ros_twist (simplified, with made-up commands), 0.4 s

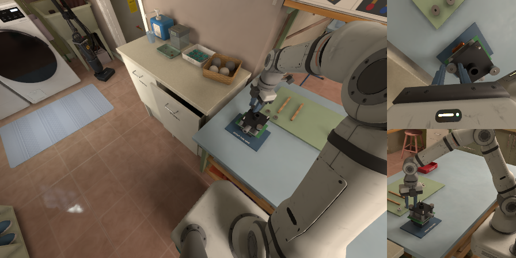R 480 291 132, 0 0 -100, -58 -82 0, 31. Base. Camera -26 198 626, 38 37 -85, 69 -72 0

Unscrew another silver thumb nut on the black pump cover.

twist: {linear: {x: -0.001, y: -0.002, z: -0.001}, angular: {x: 0.00, y: 0.00, z: -2.22}}
gripper: {position: 0.031}
cmd_vel: {linear: {x: 0.000, y: 0.000}, angular: {z: 0.000}}
